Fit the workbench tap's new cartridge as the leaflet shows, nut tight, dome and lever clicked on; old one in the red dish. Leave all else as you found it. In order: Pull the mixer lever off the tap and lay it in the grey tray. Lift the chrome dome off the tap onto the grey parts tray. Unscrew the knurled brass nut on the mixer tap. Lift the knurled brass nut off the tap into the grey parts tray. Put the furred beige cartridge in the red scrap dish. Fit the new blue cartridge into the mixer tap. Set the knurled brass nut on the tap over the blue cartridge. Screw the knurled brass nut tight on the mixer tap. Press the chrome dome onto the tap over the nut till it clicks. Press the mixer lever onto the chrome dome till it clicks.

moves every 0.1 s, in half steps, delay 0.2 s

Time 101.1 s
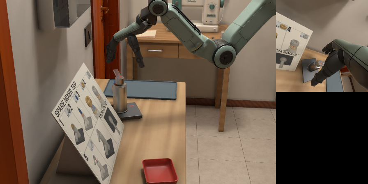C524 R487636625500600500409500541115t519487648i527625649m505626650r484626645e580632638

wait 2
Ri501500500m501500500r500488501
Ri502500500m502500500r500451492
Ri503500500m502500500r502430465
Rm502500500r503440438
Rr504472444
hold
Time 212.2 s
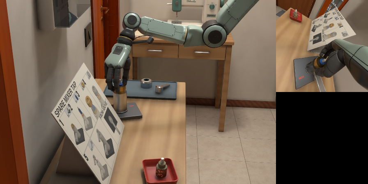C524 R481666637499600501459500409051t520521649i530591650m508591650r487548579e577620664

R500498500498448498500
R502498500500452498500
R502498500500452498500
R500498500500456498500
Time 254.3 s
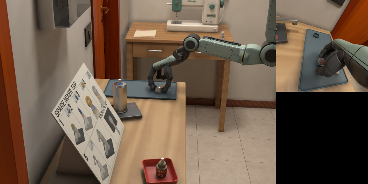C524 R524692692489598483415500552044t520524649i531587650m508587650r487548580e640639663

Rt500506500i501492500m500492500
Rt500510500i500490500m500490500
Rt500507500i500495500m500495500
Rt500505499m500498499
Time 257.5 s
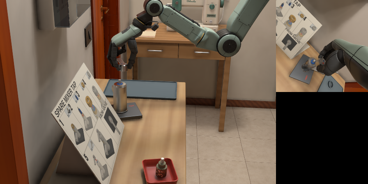C524 R484646641500600499402500482027t519532649i531577650m508578650r487552568e589627659

R502524502500500502500
hold
hold
hold
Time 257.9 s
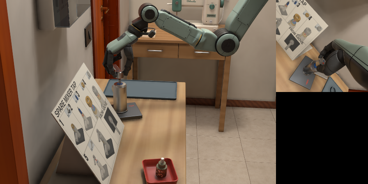C524 R481652636500600500403500475027t519532649i530577650m508578650r487552568e588627658

R500506500502506502500
R502512498505510505500
R502516498505508505500
R502518498
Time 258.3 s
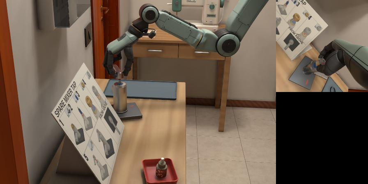C524 R481652636500600500403500476027t519532649i530577650m508578650r487552568e589627658

R500520500
R500520500
R500518500
R500516500
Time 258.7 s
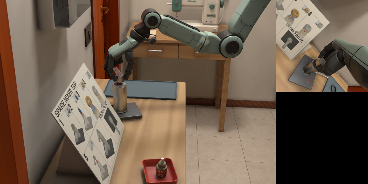C524 R481657636497600503402498480027t519532649i530577650m508578650r487552568e592628657

R502520500
R500526500
Rt505533488
Rt504535488i498484495
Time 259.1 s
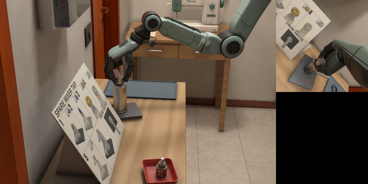C524 R481659636496600503402497480026t519532649i530577650m508578650r487552568e592628657

R500514500t504536487i498484495
R502506500
R500502500
R500498500
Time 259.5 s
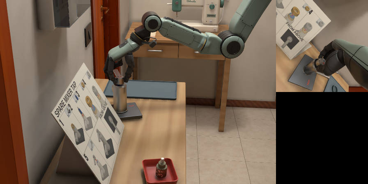C524 R481659636496600503402497481026t520532649i531576649m508578649r487552568e592629657

R502496500
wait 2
R500498500t501518495i499492498m499491497
R500500500t500501500i500499500m500499500
Rt500499500i500501500m500501500
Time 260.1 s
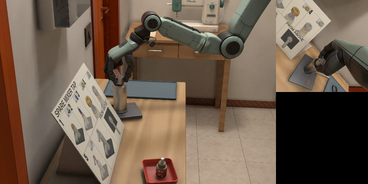C524 R481659636497600503402498480026t520532649i531577650m508578650r487552568e592629657

hold
Rt500500499i500501500m500501500
Ri500501500m500501500
Rt500496500i500505500m500505500r500500501
Rt500493500i499510500m500509500r500498505
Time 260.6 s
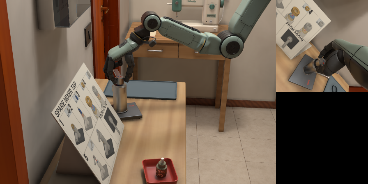C524 R481659636497600503402498480031t520529649i531579650m508580650r487552568e592629657

Rt500491500i500512500m500511500r500499506
Rt500491500i500511500m500511500r500499506
Rt500493500i500508500r500499506
Rt500496500r500498505
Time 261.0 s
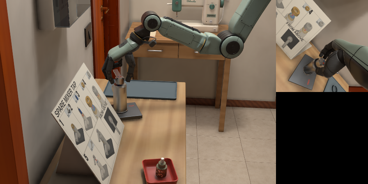C524 R481659636497600503402498480049t519522649i531590650m508590650r487551573e592629657

Rr500498504
hold
hold
R500498500
hold
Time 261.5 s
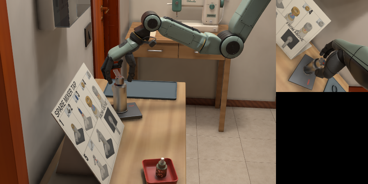C524 R481659636497600503402498480060t519517648i531596650m508595650r487548579e592629657

R500496500
R500484500
R500462500498502498500
R502440511497502495500
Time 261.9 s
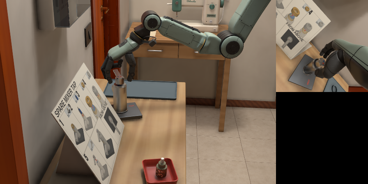C524 R481658636497600503402498480060t519516648i531596650m508595650r487548579e592628657

R506426525495500495500
R510436550
R515464578
R519486594
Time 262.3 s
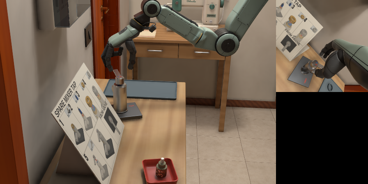C524 R482644640499600500402499481060t519516648i531596650m508595650r487548579e588626658

R520494599
R520494597
R519494590
R516494574
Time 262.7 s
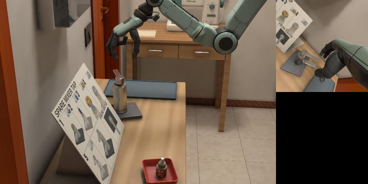C524 R486641660499600500402499481060t519516648i531596650m508596650r487548579e589627666

R511498555
R507498534
hold
hold
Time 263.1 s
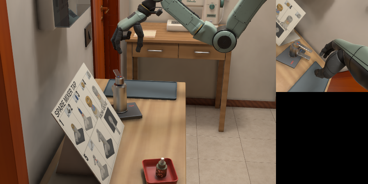C524 R489640675499600500402499481060t519516648i531596650m508596650r487548579e590627672

hold
R500500500
hold
hold
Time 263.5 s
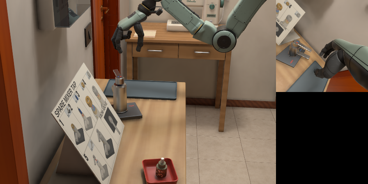C524 R489640676500600500402500481060t519516648i531596650m508596650r487548579e590627673

hold
R500500500
hold
hold
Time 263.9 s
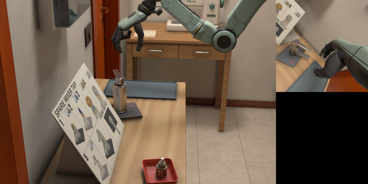C524 R489640676500600500402500481060t519516648i531596650m508596650r487548579e590627673

hold
hold
hold
hold
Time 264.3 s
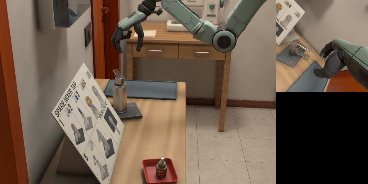C524 R489640676500600500402500481060t519516648i531596650m508596650r487548579e590627673

done
